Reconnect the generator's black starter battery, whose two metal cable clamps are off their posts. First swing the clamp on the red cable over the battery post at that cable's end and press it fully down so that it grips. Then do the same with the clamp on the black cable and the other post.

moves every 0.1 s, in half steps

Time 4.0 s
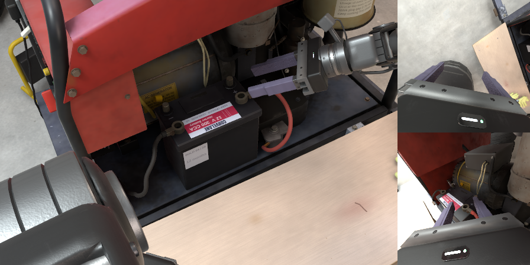C549 R516666423410542514516500599055e582583348 L483610272500600500531500595110e524516202

R500500498
R494506499
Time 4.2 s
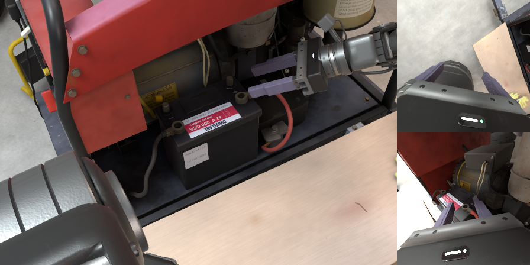C549 R516666423410542514516500599055e582584348 L483610272500600500531500595110e524516202

R486514499502500500500
R480520500
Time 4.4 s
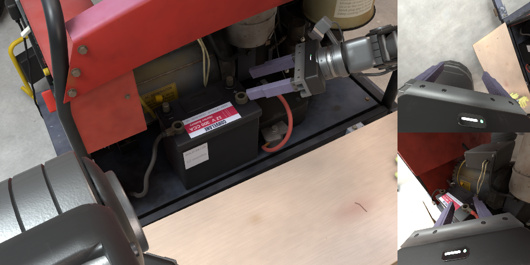C549 R515668423411542514516499599055e581586348 L483610272500600500531500595110e524516202

R480524500502500500500
R484526501504500500500
